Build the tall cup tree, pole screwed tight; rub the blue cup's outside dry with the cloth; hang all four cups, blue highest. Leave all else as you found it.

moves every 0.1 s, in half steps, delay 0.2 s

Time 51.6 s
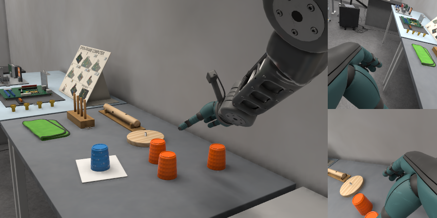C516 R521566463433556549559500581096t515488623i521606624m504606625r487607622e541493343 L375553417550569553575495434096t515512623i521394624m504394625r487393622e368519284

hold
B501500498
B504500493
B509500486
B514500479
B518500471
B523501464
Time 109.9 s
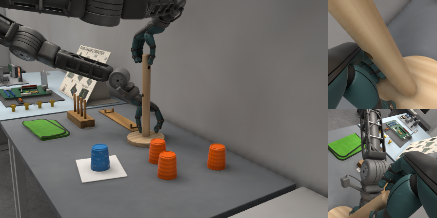C516 R483538548500600500420500560044t515517624i521577626m504576626r487577622e462494459 L487607558502599490401501489042t516481624i521424626m504424625r487424622e376529563

Lt497503501
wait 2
R498504498
hold
R496502498 Lt496503500
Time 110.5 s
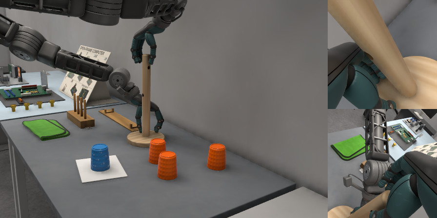C516 R483538547500600500420500559044t515517624i521577626m504576626r487577622e462494459 L487607559502599490401501489042t516481625i521424626m504425625r487424622e376529563

hold
hold
Rt500504501i500496500m500496500r500496500
R500504498t500512501i500487500m500487500r500487500 Lt496503500
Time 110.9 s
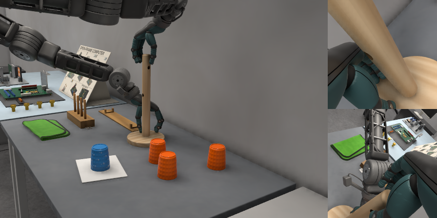C516 R484538548500600500420500559044t515517624i521577626m504576626r487577622e462493459 L487607559503599490401501489042t516482625i521424626m504425625r487424622e376529563

R506504500t500512500i500487500
Rt500509500r500491499 Lt495503500
R498504498498502500500t500508498i499497499m500498499r500495499
R496504496498504500500t501519494i499491497m500495497
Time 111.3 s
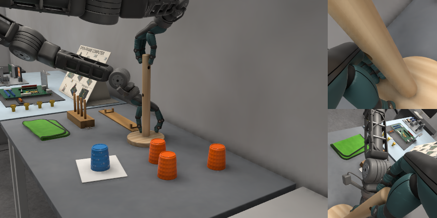C516 R485538548500600499420500559024t515527625i522565626m504566626r487565622e461493461 L487607559503599490401502489042t516482624i521424626m504424625r487424622e376529563

R496504498500506500500t502522492i499489496m500494497
R496502498500526500500t502523492i499487496m500491497r500498500
R496502498500554500500r500497500
R498502496500578500500t502523492i499486495
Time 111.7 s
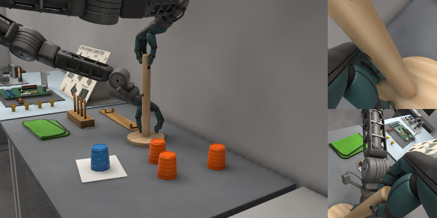C516 R485538548500600499424501565022t515530624i521565626m504567626r487562621e462494458 L487607559503599490401502489042t515482624i521424626m504424625r487424622e376529563

R498500498502588500500t502526491i499484495m501490497 Lm501488504
R498500498502594500500t503528489i499482494m501489496 Lt496503500
R496500496502596500500t503530488i499481494
R496500496502596500500
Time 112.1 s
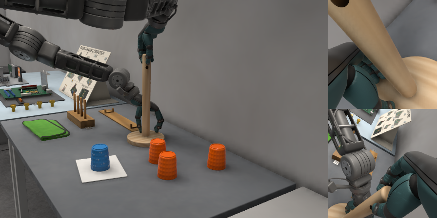C516 R485539548500600498473502596021t516530624i521566626m504567626r487559621e466495441 L487607559503599490401502489042t515481624i521424626m504424625r487424622e376529563

R498498496502594500500
R498498498502594502500 Lm500489504
R498500498500594502500
R498500498500596500500 Lm499489504
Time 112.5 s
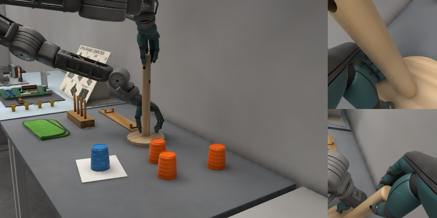C516 R484539548499600499538501592021t516531624i521566626m504567626r487559621e468491435 L487607559503599490401502489043t514482624i521424626m505424625r487424622e376529563

R498500496500596500500
R498500496500596500500 Lt498502501m499490504
R498500496500596502500
R496500496500596502500
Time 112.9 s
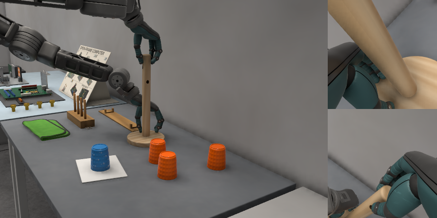C516 R485539548499600501587501549021t517531624i521566626m504567626r487559621e466491444 L487607558503599490401502489043t514482624i521424626m504423625r487424622e376529563

R496502496500596502500 Lt499502500
R496502496498596502500t502528489 Lm499491504
R494502496498596502500
R494502496498596502500
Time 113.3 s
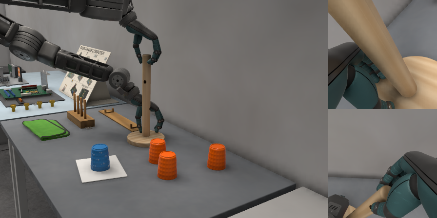C516 R485539549499600502599501484021t517530624i521566626m504567626r487559621e461493460 L487607558503599490401502489043t514482624i521424626m504423625r487424622e376529563

R492502496498596502500 Lt500502501m499491504
R492504498498592502500t501528489i499482494
R492504498500584504500 Lm499492504
R492502496500566502500 Lt501502500
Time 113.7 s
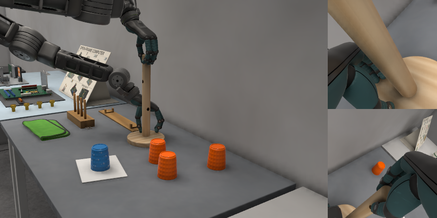C516 R485539549501600502568501427021t517530624i521566626m504566626r487559621e451493477 L487607558503599490401502489043t514482624i521424626m504424625r487424622e376529563

R490502496500536502500
hold
hold
R494504496500500500500 Lm498491504
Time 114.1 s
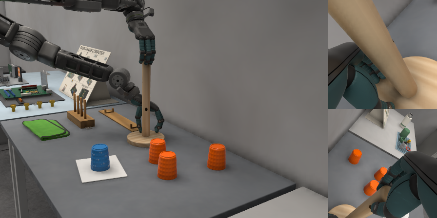C516 R485539549502600502543501410021t517530624i521566626m504566626r487559621e445488485 L487607558503599490401502489043t514483624i521424626m504424625r487424622e376529563

Lt502500501
hold
Lm498492504
R494504496500500500500
Lt503500500
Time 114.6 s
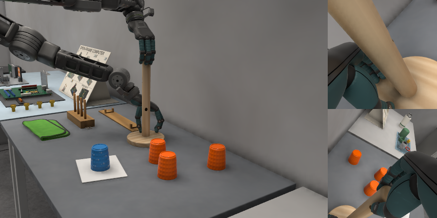C516 R485539549503600502543500410021t517530624i521566626m504566626r487559621e445488485 L487607558503599490401502490043t514482624i521424626m504424625r487424622e376529563

hold
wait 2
R492502498500496506500t500514495i500491497m500495498 Lt503500501
R490502498500494508500t500499500i500499500m500499500e504484496 Lt504499501m499493504
R490502498500492506500t500498500i500502500m500502500r500502500 Le500508486
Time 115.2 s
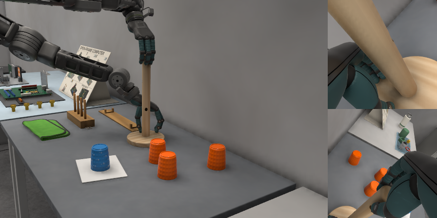C516 R485539549504600502543500409021t517530624i521566626m504566626r487559621e446488485 L487607558503599490401502490043t514482624i521424626m504424625r487424622e376529563

R490502498500486504500t499497500i499504500m500505500r500505500
R492504500500460502500t499490499i500510499m500511499r500514500
R494506500500430502500t498489500i500511499 Lt504499500
R494502498500404502500i500507500m501505500r500511500
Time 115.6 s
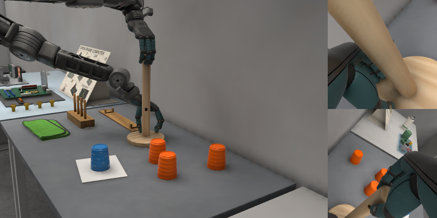C516 R485538549501600502550501413029t517527624i521570626m503570626r487562621e449485482 L487607558503599490401502490043t514482625i521424626m504424625r487424622e376529563

R492502496500390502500t499497500i500501500r500506500
R492504496500384500500i500498500e556480396 Lm498493503
R492504496500384500500m500499500e546480398 Le500508486
R492502496500384500500e538488397
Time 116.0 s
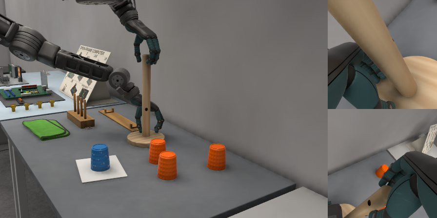C516 R485539549499600501593501465046t516517624i521578625m504577626r487576621e460482463 L487607558503599490401502490043t515482624i521424626m504424625r487424622e376529563

R492504496500384502500e529500399 Lm498494504
R494500496500386502500e521502409
R496504496500390500500
R496502498500400500500e508500446 Lm499494504e502510486
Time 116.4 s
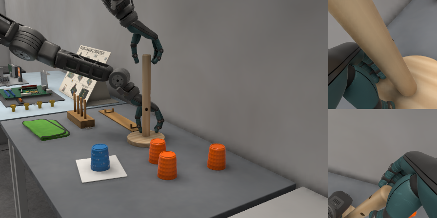C516 R484539548498600500590502544045t516517624i521577625m504576626r487577621e467480444 L487607558503599490401502490043t515482624i521424626m504424625r487424622e376529563

R496504498500410500500
R496502500500416502500 Lt504498501
R496506498500418502500 Lm499494504
R496504498500420500500
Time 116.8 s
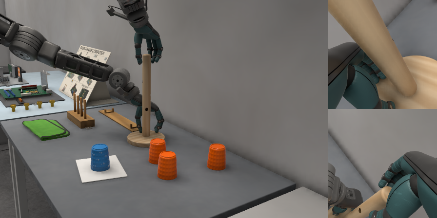C516 R484539548499600498541502591044t516517624i521577625m504576626r487577621e468482436 L487607558503599490401502490043t515482624i521424626m504424625r487424622e376529563

R496504496500418500500 Lm499495504
R494504498498412500500e490556548
R494506496498406500500e482566567 Lt503499500
R492508496498406500500
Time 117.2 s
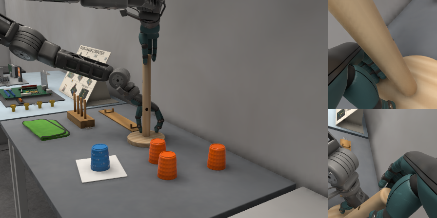C516 R485538548499600498485502599044t516517624i521577625m504576626r487577621e467490441 L487607559502600490401501490043t516482625i521424626m504424625r487424622e376529563

R492508494500410500500
R494504496500438500500
hold
Lt502498500
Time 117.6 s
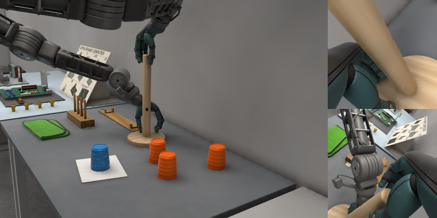C516 R484539548500600499429501570044t516517624i521577625m504576626r487577621e462495457 L487607559503600490401502490043t516482625i521424626m504424625r487424622e376529563

Lm499495503
Rt499503500i500496500m500496500r500497500
R498504496t499512500i500488500m500488500r500488500
R502504494i500488500m500488500 Lt501498500
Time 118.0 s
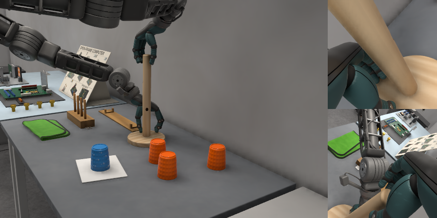C516 R484538548501600498425501566044t516517624i521576625m504576626r487577621e462495457 L487607559503599490401502489043t516482624i521424626m504424625r487424622e376529563

R502504494t500511500i500488500m500489500r500488500
Rt500497500i500494500m500499500r500495500
R496504498500502500500t501507498i500495498m500496498r500495500
R496504496500506500500t502519494i499489496m500493497 Lt500499500
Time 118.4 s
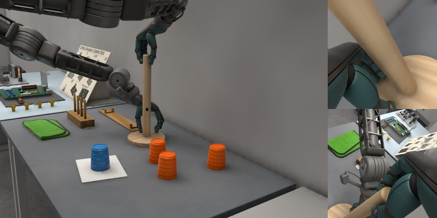C516 R485538548501600498425501567024t515526625i521565626m504566627r487563621e462495458 L487607559503599490401502489043t516481624i521424626m504424625r487424622e376529563

R498504496500526500500t503531489i499484494m500490496 Lm500497503
R498502498500552500500t502524492i499487495m500492497 Lm500497504
R498502498500576500500t502521493i500488496m501493497
R496502496500590500500t502523492i499486495m501492497
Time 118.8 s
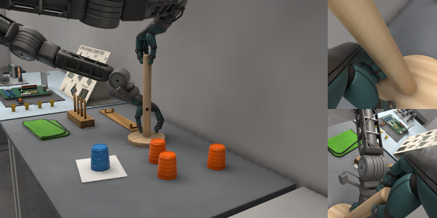C516 R485539548501600498434502575021t515529624i521564625m503565626r487560621e464496452 L487607559503599490401502489043t516481624i521424626m504423625r487424622e376529563

R496502496502596502500t502526490i499484494m501490496 Lt499499501
R496500496502598502500t503527489 Lt498499501
R496500498502598500500
R496500498502598500500i499483494 Lt497499500m500497503
